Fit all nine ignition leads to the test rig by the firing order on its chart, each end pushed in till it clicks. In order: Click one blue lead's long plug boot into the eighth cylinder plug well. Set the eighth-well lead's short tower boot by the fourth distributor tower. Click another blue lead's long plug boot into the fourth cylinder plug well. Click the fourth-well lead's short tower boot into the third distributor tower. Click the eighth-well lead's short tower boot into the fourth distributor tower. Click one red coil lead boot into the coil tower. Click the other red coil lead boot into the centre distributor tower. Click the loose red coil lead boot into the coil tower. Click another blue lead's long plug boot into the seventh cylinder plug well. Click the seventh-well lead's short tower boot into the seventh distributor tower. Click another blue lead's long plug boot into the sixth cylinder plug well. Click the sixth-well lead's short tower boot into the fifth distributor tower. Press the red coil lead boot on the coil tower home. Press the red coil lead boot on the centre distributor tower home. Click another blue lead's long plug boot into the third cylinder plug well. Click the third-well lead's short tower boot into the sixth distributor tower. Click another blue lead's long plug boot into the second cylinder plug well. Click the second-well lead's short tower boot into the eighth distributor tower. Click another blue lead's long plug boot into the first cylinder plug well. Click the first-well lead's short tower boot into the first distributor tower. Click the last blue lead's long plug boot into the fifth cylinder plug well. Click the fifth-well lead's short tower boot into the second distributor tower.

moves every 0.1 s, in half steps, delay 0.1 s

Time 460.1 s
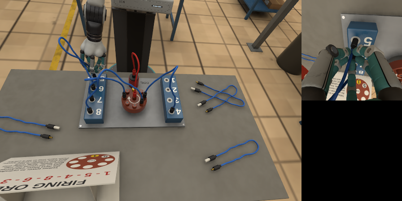C559 R450654381485596475567491426016t500484647i516495646m510513646r490513647l485495646e476507447

hold
R499506503
R499514503
R498518501
R500518500
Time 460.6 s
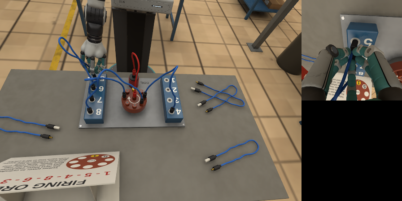C559 R450657381485596475567491426016t500484647i516495646m510513646r490513647l485495646e475509445

R501516502
R500514504
R499508503
R499502503
hold
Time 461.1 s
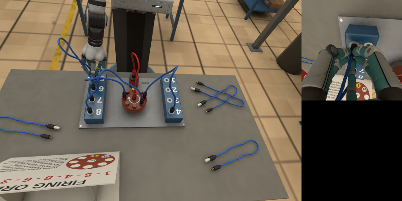C559 R450660381485596475567491426016t500484647i516495646m510513646r490513647l485495646e474510443

hold
hold
Rt500502500i499500500m499499500r501499500l501500500
Rt500505500i496501500m497496500r503496500l504501500
Rt500505500
Rt500505500i496501500m497496500r503496500l504501500
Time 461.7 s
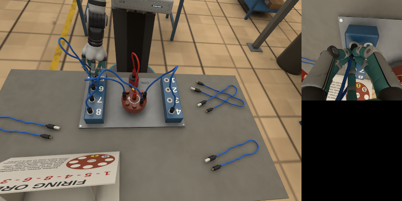C559 R450660381485596475567491426010t500488647i513496647m508511647r492511647l487496647e474510443

Rt500505500i495502500m497496500r503495500l505501500
Rt500502500m497496500r504495500l505502500
Rt500500499i494502500m496494501r501498499l506502500
Ri493502501m497496501l501500499
Rt500511495i488504493m492490492r508488492l512504493
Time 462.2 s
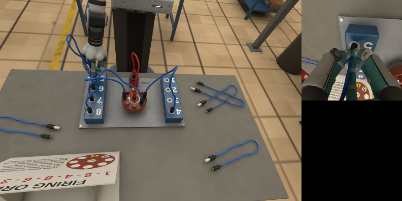C559 R451660381485596475567491426007t500488647i510497649m506508650r493510649l489496649e474510443

Rt500518490i479507483m486482482r515479484l522507484
R497500499t500522486i472509475m483476475r520474477l529510477
R497490499i472509477m483476477
R497480499i473508478
R498470501t500517489i480506485m486481483r516479483l524508483
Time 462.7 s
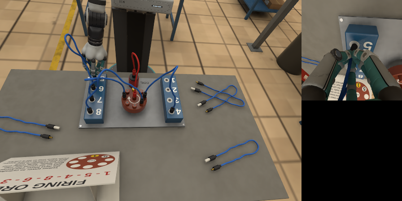C559 R450658381485596475567491426003t500491647i507498646m505507647r493509648l489496648e475509444

R499462503t500513493i486504491m490486489r512484489l518506489
R501454502t500508496i492502495m494491493r509489493l512504493
R501450502i493502496m495492495r508490494l510504494
R499450503t500508496m494492494
R499456503
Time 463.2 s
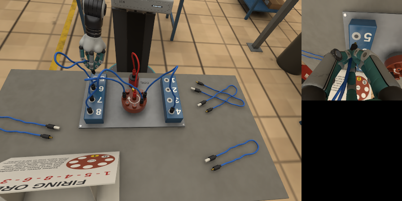C559 R451646381485596475567491426004t500490647i508497647m506507647r493509648l489496648e478503453

R498472501
hold
hold
hold
hold
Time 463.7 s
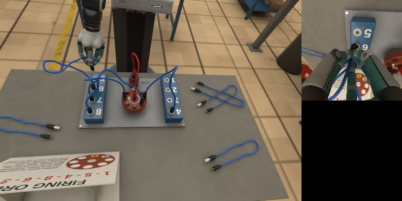C559 R450643381485596475567491426004t500490647i508497647m505507647r493509648l489496648e478502456

hold
hold
hold
hold
R520488495498486501500
R541476489497472504500
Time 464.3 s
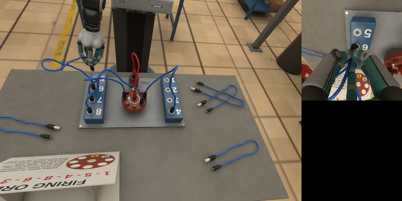C559 R450643381485596475567491426004t500490647i508497647m505507647r493509648l489496648e478502456

R553470485497466504500
R556472482497462504500
R554472478497462504500
R553474476497462504500
R553480472496468502500
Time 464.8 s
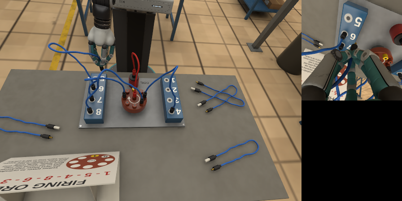C559 R466635375491595469588493454004t500490647i508497647m505507647r493509648l489496648e484499461

R552484466496476502500
R550488460498482501500
R549490458498484501500
R547494459498484501500
R546496457498484501500
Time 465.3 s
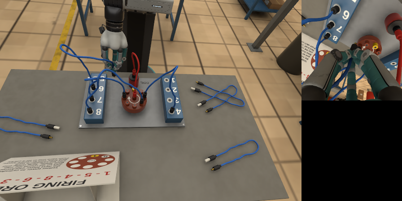C559 R479632365496594466596494472004t500490647i508497647m505507647r493509648l489496648e487500458

R544500458498486501500
R542504459498488501500
R540508463
R538510464
R536512465
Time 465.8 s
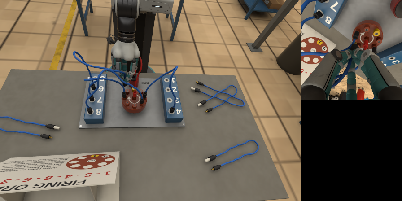C559 R493634352499594465598495483004t500490647i508497647m505507647r493509648l489496648e492505448

R534514465
R533518468
R528520471
R517524480
R506526490
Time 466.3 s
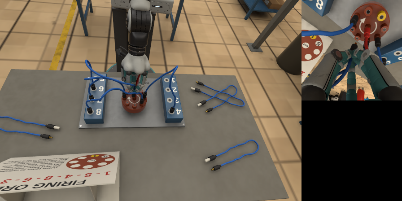C559 R501638344499594465598495483004t500490647i508497647m505507647r493509648l489496648e495510440

R502528495
R499528498
R498520501
hold
hold
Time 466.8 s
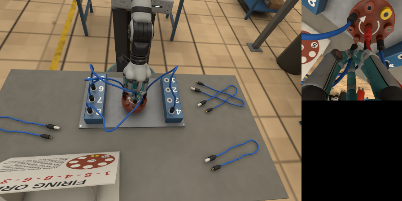C559 R502645341499594465598495483004t500490647i508497647m505507647r493509648l489496648e496514436

hold
hold
hold
hold
hold
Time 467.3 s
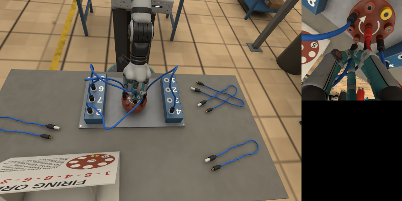C559 R502645341499594465598495483004t500490647i508497647m505507647r493509648l489496648e496514436

hold
R496506502
R495510503
R495508503
hold
hold
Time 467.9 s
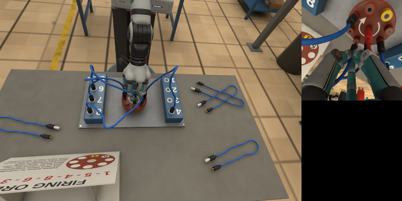C559 R502647342499594465598495483004t500490647i508498647m505507647r493509648l489496648e496515435

hold
R496504502
R496508502
R498510501
R498508501
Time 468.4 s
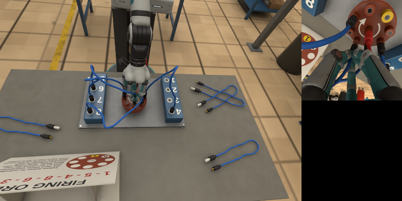C559 R502648342499594465598495483004t500490648i508497647m505507647r493509648l489496648e496515434

hold
hold
hold
hold
hold
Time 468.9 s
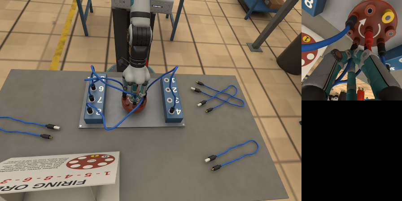C559 R502648341499594465598495483004t500490648i508497646m505507647r493509648l489496648e496516434

hold
R499504503
R502508504
R502512504
R499514503
R497516504
R497518504
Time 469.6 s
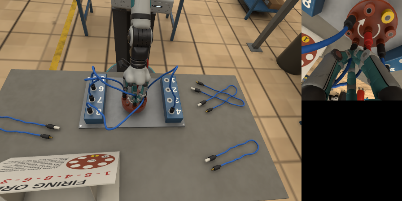C559 R502650341499593464598494483004t500490648i508497646m505507647r493509648l489496648e496517433

R498520505
R498522505
R498522505
hold
hold
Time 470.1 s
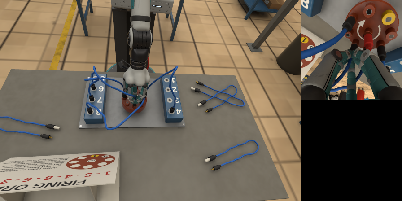C559 R502651341499593464598494483004t500490648i507498646m505507647r493509648l488496648e496518432

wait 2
R497508504
R497504504
R499500503
R500496504
R499494503
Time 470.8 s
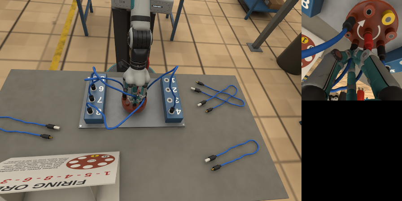C559 R502651341499594465598494483004t500490648i508497646m505507647r493509648l489496648e496517432

hold
R499496503
hold
Rt500508496m495493495
Rt500503497i498501497m498497497r504495495l506503495
Rt500494498i507498499m504505498r498504497l496500497
Rt500486500i513496500m508511500r494510498l490498498
Rt500488500i515495501m509511500r493511499l489497499
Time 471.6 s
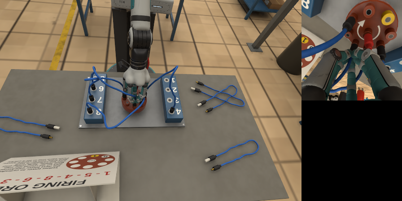C559 R502651342499594465598495483009t500487646i510497645m506509645r492510647l487495647e496517432

Ri515496502m506508501r493510500l490498500
Ri515497503m504505501r493508501l492498501
Ri514498503r495506501l494499501
R500496504m502504502l495499501
R499488507i513499503r497503501
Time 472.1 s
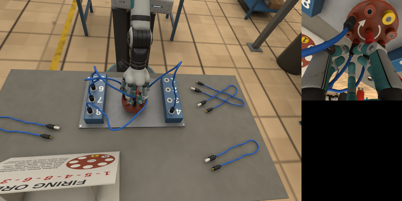C559 R502651341499594465598495483031t500477647i519492645m513517646r485520646l476492646e496517433

R498476510i512500503m501504501r498502501l498501500
R495468516i511501503r499501501l500501500
R490464520i508502503m501502500r500501501
R484464526i504503502m501500500r501500501l501501500
R481464529i501503501m499498500r501499501l502501500
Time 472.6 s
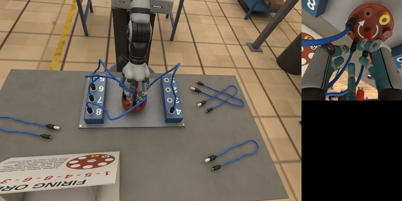C559 R501645344499593464598495483035t500477647i530490648m515521647r484522647l475492647e495512438

R477466531i498503500r501499501
R476468532i494501498r501499500
R471468532i492500498r501499500
R466466535r501499499l501501500
R466466535r501499499
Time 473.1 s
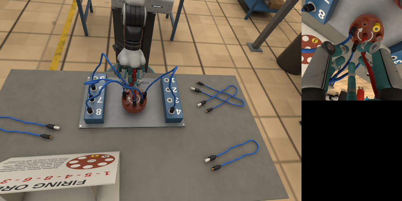C559 R494636353499593464598495483032t500477647i525493647m514520647r485520647l477493646e492505449

R469470533m501499499
R479480521m501498499l500499500
Rl500499500
hold
Rm501497499
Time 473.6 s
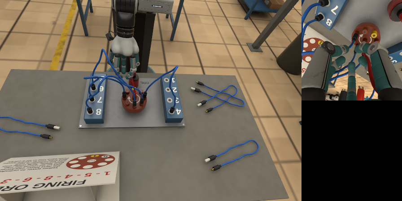C559 R489631358499593464598495483031t500477647i523493647m513520647r486519647l478493646e490502454

hold
hold
R497498504m502498500
R495498504
hold
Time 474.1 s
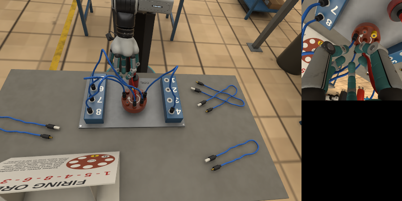C559 R489631358499593465598495483031t500477647i523493647m513519646r486519647l478493646e490502454

hold
Rm501497499
hold
R497496504501506497500
R496496502503518492500
R497496499505526488500
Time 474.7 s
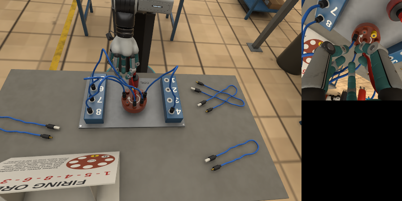C559 R489631358499594465597492476031t500477647i523493647m514519646r486519647l478493646e490502454

R497496499506530486500
R497494499506530486500m501497500
R496494500506530486500
R496494500505532487500
R496496500505532487500
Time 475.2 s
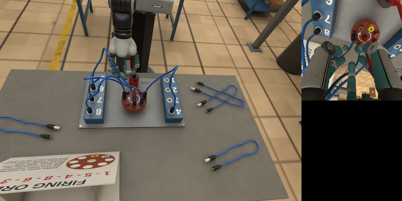C559 R488631357502596471584483448031t500477647i523493647m515518647r486519647l478493646e489503452

R492494502505528487500m500499499
R485492505505522488500
R477490507505516491500m499500499
R471490510504512494500m499500500
R469490513505512496500m499501501
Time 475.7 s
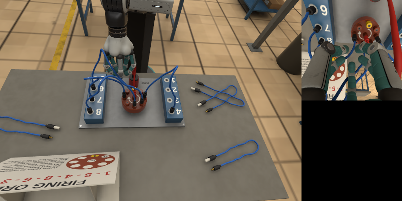C559 R484629358505597474570478432030t500477647i523493647m514517646r486519647l478493646e487503452

R469490513505510496500
R476492510503508496500m500501500
R487494506m500501500
hold
hold
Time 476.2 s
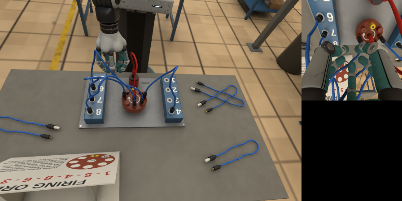C559 R480628360506597476565478428031t500477647i523493647m514519647r486519646l478493646e485502453

hold
hold
R498500528502508499500
R496502555501518497500
R496502582500528496500
R496504602502534495500
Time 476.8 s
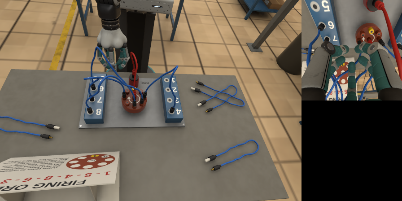C559 R479628371505597476555478420031t500477647i523493647m514519647r486519646l478493646e486499461

R509510609502538495500
R526518603503540492500
R552526584503540492500
R573534558504538494500
R569540526502528495500
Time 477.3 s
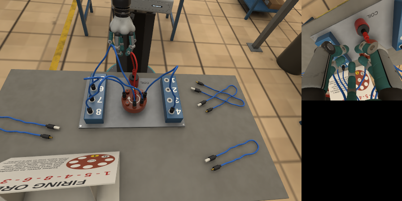C559 R490634395502597477521477405031t500477647i523493647m514519647r486519646l478493646e490495474

R550540498503518496500
R531536476501510497500
R518530469
R507518479
hold
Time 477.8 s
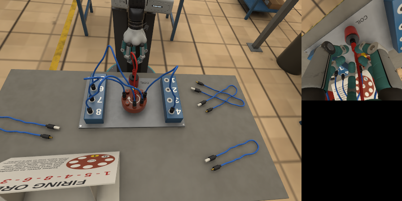C559 R498644390501597477512477403031t500477647i523493647m514519647r486519646l478493646e493498462

hold
hold
R500508491
R499520480
R499524480
